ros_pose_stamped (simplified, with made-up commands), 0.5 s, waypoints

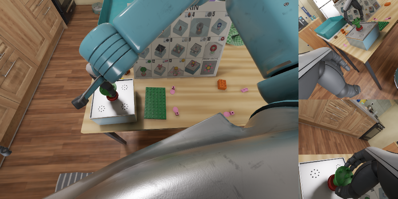R 401 14 158, 0 -1 -100, 95 31 -1, 51, tips 15 13 124, 24 79 125, 6 80 125. L 291 324 162, -14 -13 -98, -76 65 2, 28, tips 15 -17 124, 15 -77 126, 7 -43 74. Base. Camera 147 -26 489, 42 -19 -89, -41 -91 0
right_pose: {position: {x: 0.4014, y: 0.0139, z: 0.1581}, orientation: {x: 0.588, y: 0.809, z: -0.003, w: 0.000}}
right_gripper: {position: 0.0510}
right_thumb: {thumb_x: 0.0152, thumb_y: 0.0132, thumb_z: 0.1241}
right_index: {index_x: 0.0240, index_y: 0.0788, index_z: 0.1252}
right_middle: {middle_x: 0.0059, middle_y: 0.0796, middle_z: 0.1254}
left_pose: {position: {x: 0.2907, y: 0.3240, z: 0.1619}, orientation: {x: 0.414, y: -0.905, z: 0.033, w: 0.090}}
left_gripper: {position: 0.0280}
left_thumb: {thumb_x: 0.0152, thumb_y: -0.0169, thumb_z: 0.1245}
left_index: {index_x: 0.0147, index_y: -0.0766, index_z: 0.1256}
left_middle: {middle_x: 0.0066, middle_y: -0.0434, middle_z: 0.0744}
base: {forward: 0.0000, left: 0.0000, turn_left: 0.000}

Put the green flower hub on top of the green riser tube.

right_pose: {position: {x: 0.4045, y: 0.0151, z: 0.1538}, orientation: {x: 0.588, y: 0.808, z: -0.036, w: -0.025}}
right_gripper: {position: 0.0365}
right_thumb: {thumb_x: 0.0160, thumb_y: 0.0260, thumb_z: 0.1224}
right_index: {index_x: 0.0230, index_y: 0.0727, index_z: 0.1250}
right_middle: {middle_x: 0.0066, middle_y: 0.0722, middle_z: 0.1243}
left_pose: {position: {x: 0.2911, y: 0.3244, z: 0.1617}, orientation: {x: 0.414, y: -0.905, z: 0.033, w: 0.090}}
left_gripper: {position: 0.0287}
left_thumb: {thumb_x: 0.0144, thumb_y: -0.0165, thumb_z: 0.1245}
left_middle: {middle_x: 0.0066, middle_y: -0.0434, middle_z: 0.0746}
base: {forward: -0.0002, left: -0.0004, turn_left: -0.001}
